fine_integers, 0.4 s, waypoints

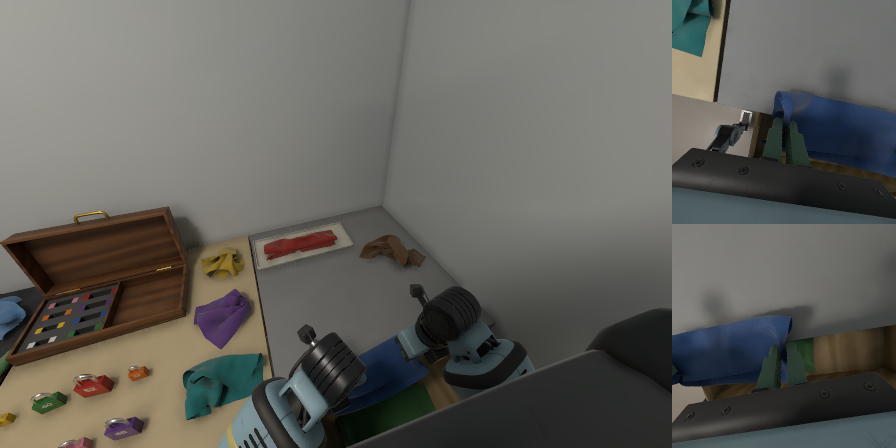R 308 -269 876, 18 8 -98, 11 -99 -6, 10. L 292 -76 874, 22 -3 -98, 8 -100 5, 7. Base. Head -17 37. Camera 92 -26 1457, 76 -24 -60, -30 -96 0
30844,-26942,87600,-30494,-1643,-2870,966,29151,-7630,87381,30832,1304,3347,703,0,0,0,-3004,6495

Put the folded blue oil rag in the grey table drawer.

25376,-30079,85599,-30627,-1151,-2394,708,24296,-10666,85220,30841,955,2873,465,2,0,1,-3011,6494
